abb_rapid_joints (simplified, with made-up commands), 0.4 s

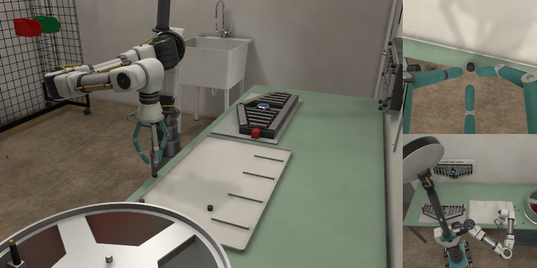R joints 108 147 -87 122 -93 103 -80, 82 -563 58, 0 0 -100, -57 -82 0, 25, tips 0 -19 199, 16 9 199, -16 9 200. Torso joints 265. Base. Camera 350 -1563 611, -10 91 -41, 99 11 0
MoveAbsJ [107.8,147.0,-86.8,122.1,-93.3,102.7,-80.5], v10, fine, tool0;
g_MoveTo 24.8;
Set_thumb [0.0,-18.7,199.3];
Set_index [16.2,9.5,199.1];
Set_middle [-16.3,9.5,199.6];
Set_torso [264.9];
Set_base [0.0,0.0,0.0];

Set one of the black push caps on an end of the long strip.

MoveAbsJ [98.0,147.1,-89.3,121.9,-90.6,91.8,-79.0], v100, fine, tool0;
g_MoveTo 25.0;
Set_thumb [0.0,-18.2,199.1];
Set_index [16.2,9.6,199.1];
Set_middle [-16.6,9.7,199.7];
Set_base [0.0,0.2,0.0];
